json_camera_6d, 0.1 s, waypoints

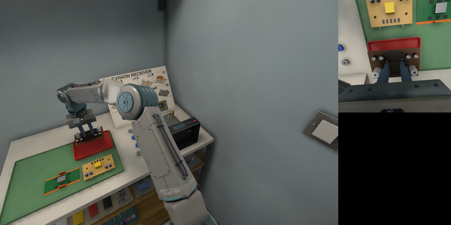R -397 102 746, 0 79 61, -87 30 -38, 25. Base. Camera 1485, 0 -79 -61
{"arm": {"position": [-0.397, 0.102, 0.746], "rotation": [0.489, 0.532, -0.691, -0.872, 0.302, -0.385], "gripper": 0.025}, "base": [0.000, 0.000, 0.000]}

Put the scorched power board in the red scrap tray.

{"arm": {"position": [-0.395, 0.125, 0.767], "rotation": [0.489, 0.532, -0.691, -0.872, 0.302, -0.385], "gripper": 0.019}, "base": [0.001, 0.000, 0.000]}
